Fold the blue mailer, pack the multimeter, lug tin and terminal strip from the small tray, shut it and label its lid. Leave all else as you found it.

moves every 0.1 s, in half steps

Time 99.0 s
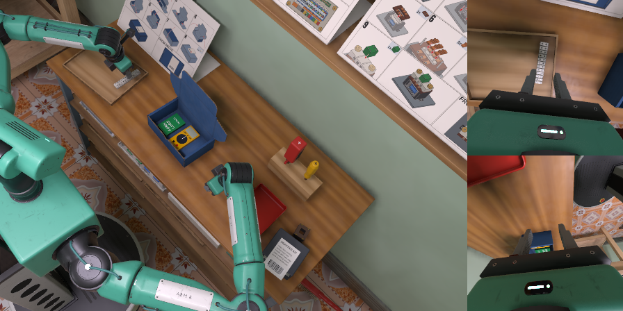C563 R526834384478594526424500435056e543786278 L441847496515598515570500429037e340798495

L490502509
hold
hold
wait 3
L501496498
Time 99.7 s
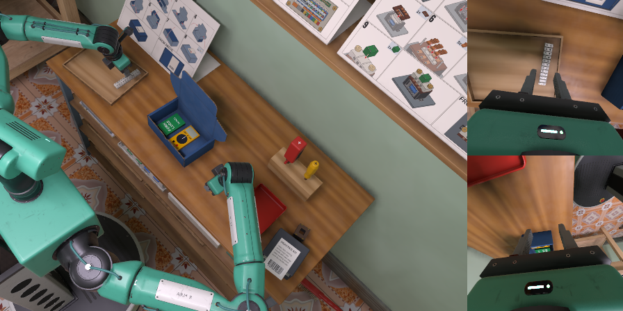C563 R526833384478594526424500435056e543786278 L440847497515598515570500429037e339798495

hold
hold
hold
L503526503
L507552510
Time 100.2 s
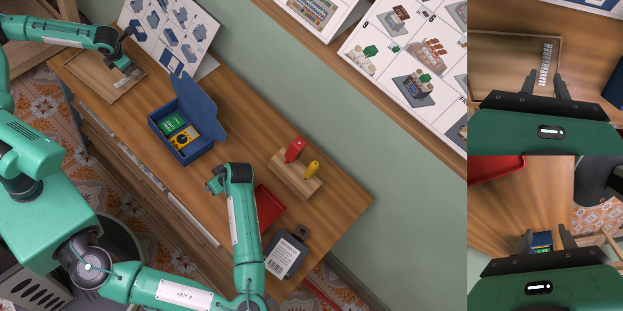C563 R526833384478594526424500435056e543786278 L440848497515598515570500429037e339799495

L507554508
L503542503
L500534500
L499528498
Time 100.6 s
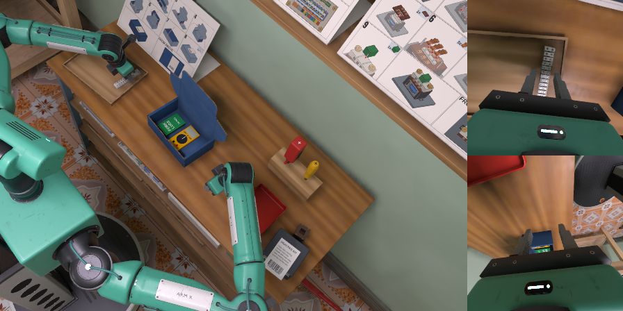C563 R526833384478594526424500435056e543786278 L441860499515598515570500429037e340802495

L499516498
hold
hold
L498496499500500500473
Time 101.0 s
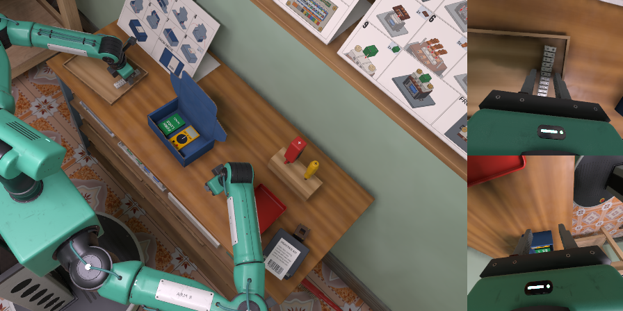C563 R526833384478594526424500435056e543786278 L441862499515598515570500429037e340803495

hold
L499498498
hold
hold
hold
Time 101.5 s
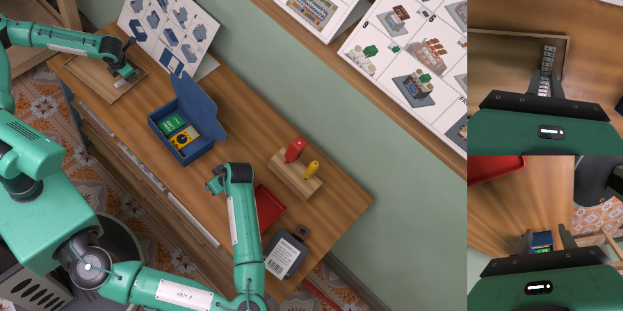C563 R526833384478594526424500435056e543786278 L441862499515598515570500429021e340803495

L503462495
L507426488e512474505
L519416472502502499500
L534426451500504500500
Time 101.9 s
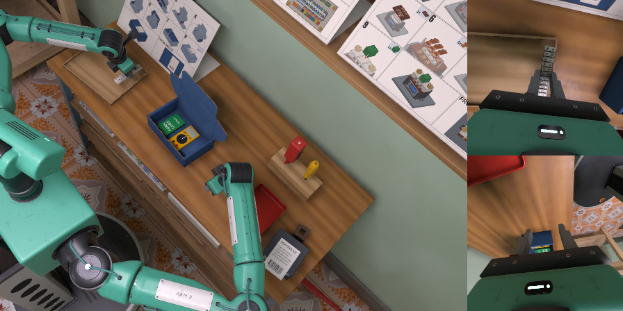C563 R526833384478594526424500435056e543785278 L444848495515598515570500428021e342799496

L551438431500506500500
L563446417500508500500
L569460409500506500500
L573470408500506500500e606486507
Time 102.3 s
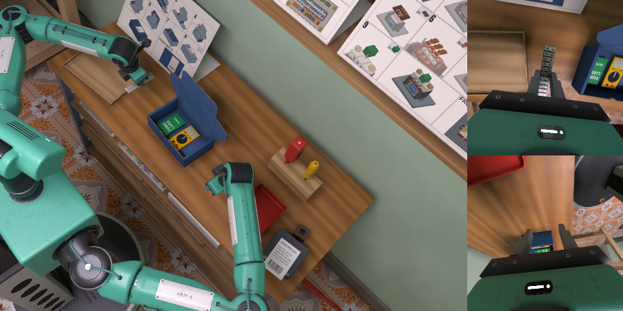C563 R527833384478594526424500435056e543785278 L458838477516598514566500425021e359797499

L578484409e613486500
L581492408
L583498407
L584500409
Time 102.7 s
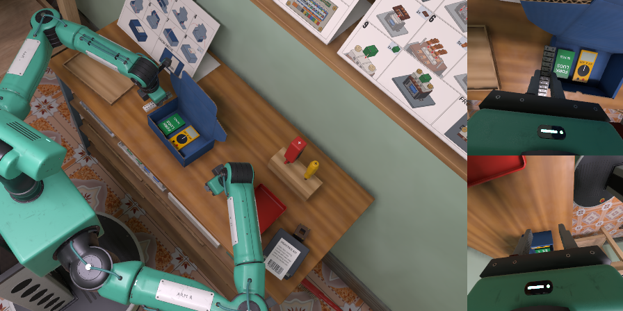C563 R527833384478594526424500435056e543786278 L476837457515598514565501424021e385795497

L582502409499502498500
L582502409e614496461
L582502409e611494453
L579504414e604498449
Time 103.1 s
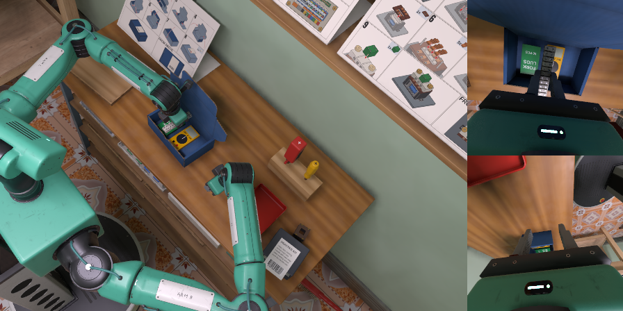C563 R527833384478594526424500435056e543785278 L492838441516598514565501424021e410794489

L572514427
L560518443
L539514464
L519508480
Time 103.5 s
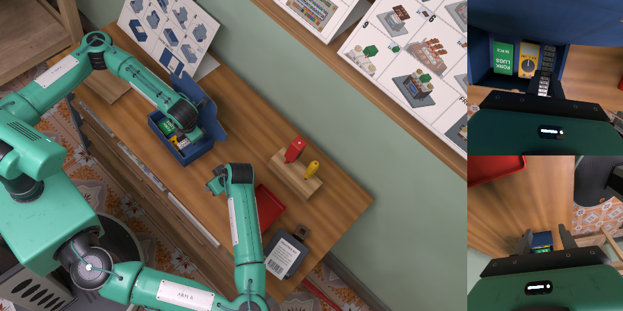C563 R527833384478594526424500435056e543785278 L506841427516598514565501424021e425795479

hold
hold
L498498501
hold
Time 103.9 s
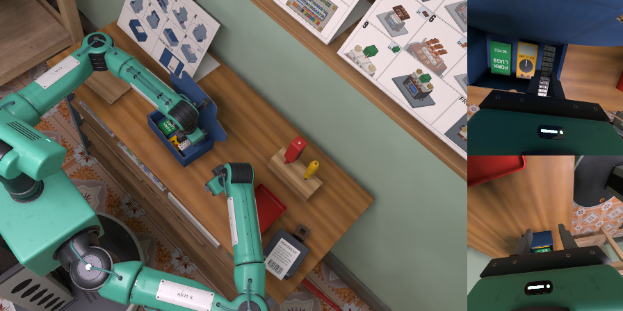C563 R527833384478594526424500435056e543785278 L506842427516598514565500424021e426796478

hold
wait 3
L496498501
L495498504
hold
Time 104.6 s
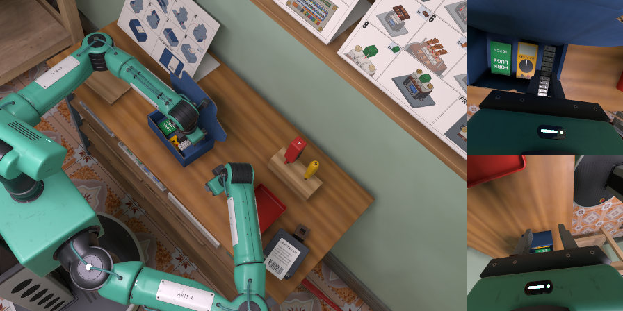C563 R527833384478594526424500435056e543785277 L506842427516598514565500424021e426796478

hold
hold
L499516502
L502538506498500499500
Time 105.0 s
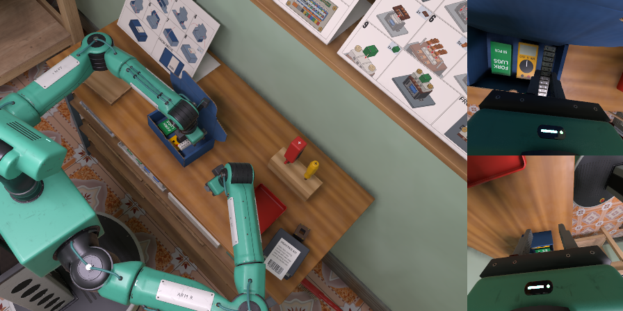C563 R527833384478594526424500435056e543785278 L506843427516598514565500424021e426797479

L502556508494500495500
L500560506491500492500
L499560502491500492500e480538510
L498552501494502493500
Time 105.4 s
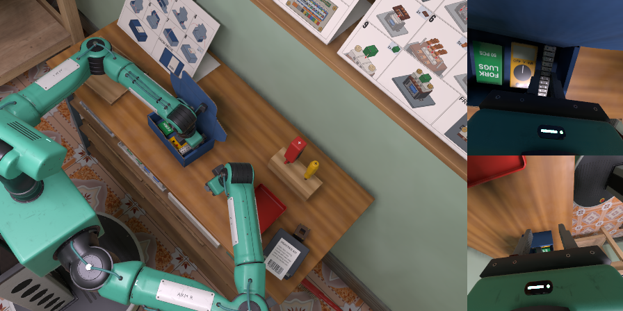C563 R527833384478594526424500435056e543785278 L507856428520598509565494424021e422805480

L498538499
L498528501499500498510
L498514501499500498504
hold
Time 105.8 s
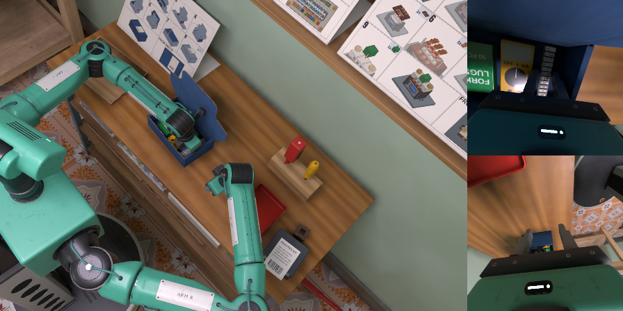C563 R527833384478594526424500435056e543785277 L507862428522597508564492424031e421809481

L498498499
hold
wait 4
L500498500
hold
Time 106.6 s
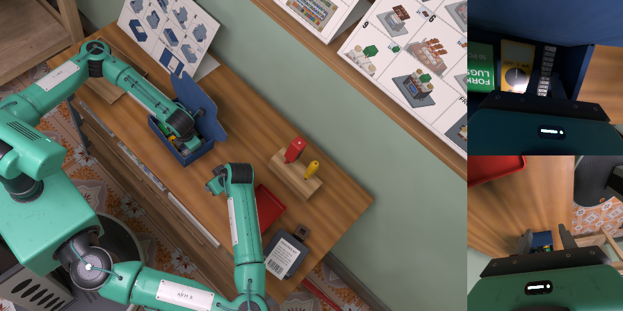C563 R527833384478594526424500435056e543785277 L507862428522597507564491424025e421809481

L498498499
hold
L496492501
L496464501
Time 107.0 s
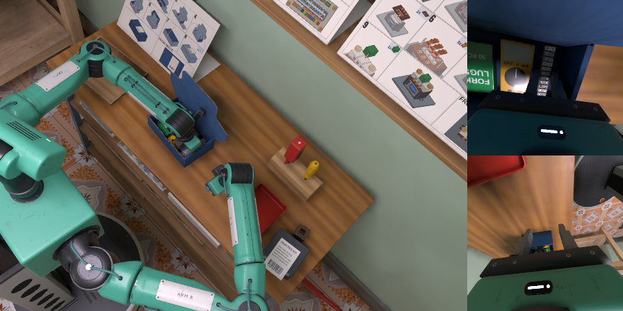C563 R527833384478594526424500435056e543785277 L507862428522597507564491424025e421809481

L496432499502500501500
R496498501 L491414498506500507500
R492498502499496496505 L486410502511504509497e519440492
R481500512497484488500 L465428523512520511500e489444512
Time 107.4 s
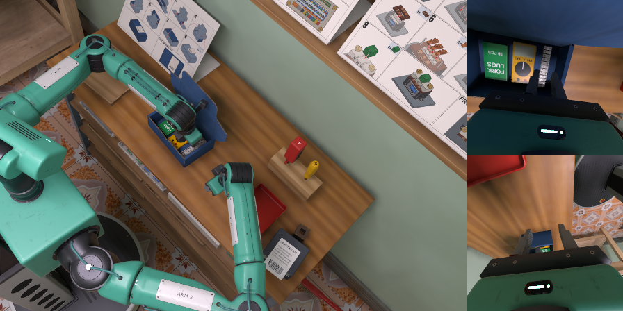C563 R526833384478594526425501434060e544785278 L506846428519598511563497423025e423799480

R469502524494472479506 L444452545510536512500
R462504534492466473500 L428470567505548511496
R459504537492462471505 L424476574503552512492
R458504535491460469500 L422480575505554511500
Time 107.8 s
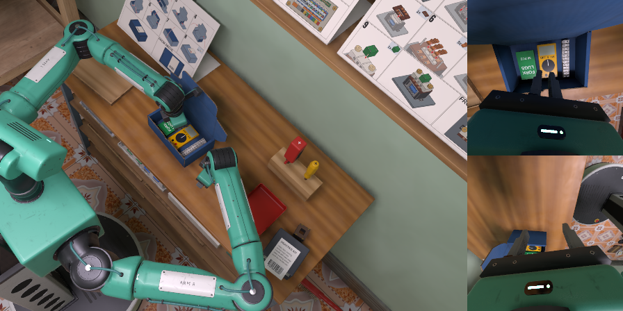C563 R519835391491598517443508418071e546782292 L492838441515598511535505406014e409794489

R459504537491458469506e503468589 L425482572505556511496e410488535
R455504544492456471500 L430482575503556510500e413488530
R447506553493450475506 L438482579501558510500e416492525
R439508564493444477500 L447484582497560511500
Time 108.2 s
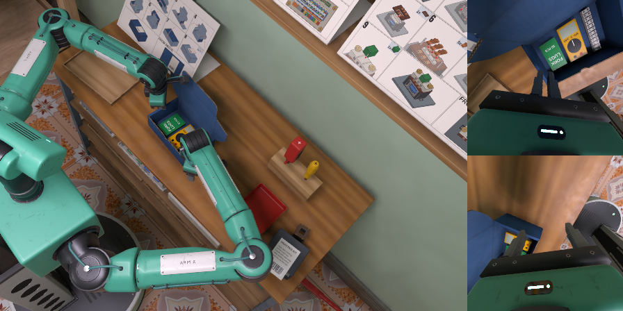C563 R510836400507599510476511403083e545776312 L478834457512599508493508401010e390792496

R433506576496438480507 L460484585495562510497
R427510584497434484500 L473488585492562509500
R425510586496434487504 L485490586492562507507
R427512584496438487500e461498609 L513494582489554505500
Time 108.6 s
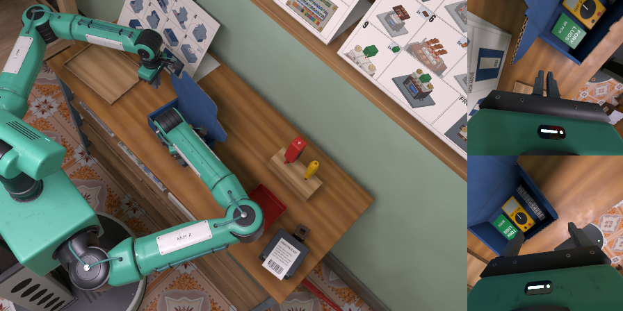C563 R495838418515598512525508403094e540775337 L472832476507600497449501414011e379793498

R431514578497444488500e458496598 L539498576487546504512
R442514565497452490500 L559504566486538502500
R451514554498460492500 L568508553487528500503
R467508537498474494500 L552506535491518498500
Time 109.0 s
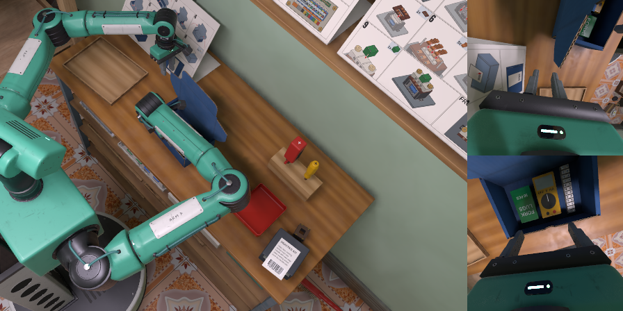C563 R482842434518597514559501419094e531775356 L483833491503599484427491432026e389794496

R482502518501486496503 L530500516498510499500
R491498505 L512496505
L505496496
R499498498501500502500
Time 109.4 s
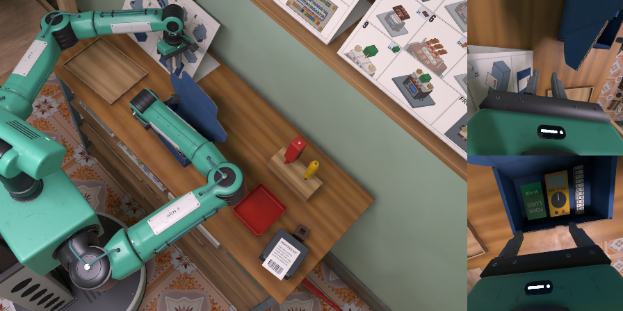C563 R479842437519597516564500423097e529775359 L486833494503598482424491436026e393794495

L501500498500500500500
hold
hold
L499496496
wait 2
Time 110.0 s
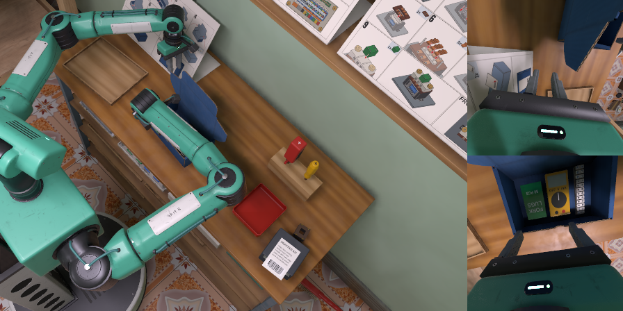C563 R479842437518597515564500423097e529775359 L487833494503598482424491436026e393794495

hold
hold
hold
L501498496
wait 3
R505504494 L509504481489498499503
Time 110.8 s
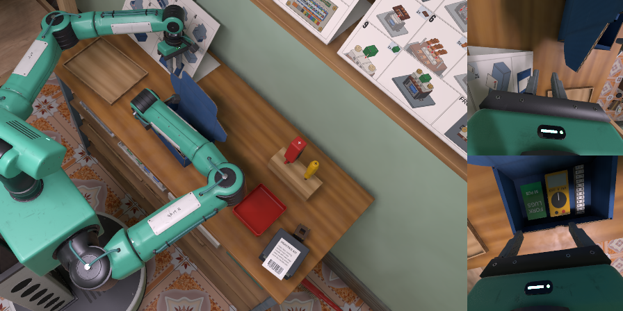C563 R479842437518597515564500423097e529775359 L487833494503598482424491436026e394794495

R508512491 L521512465478496496508e519518494
R507518494 L528520459468494497500e522528491
R501520498 L524522460463494496510e521534492
R498518499 L504516463468496497500
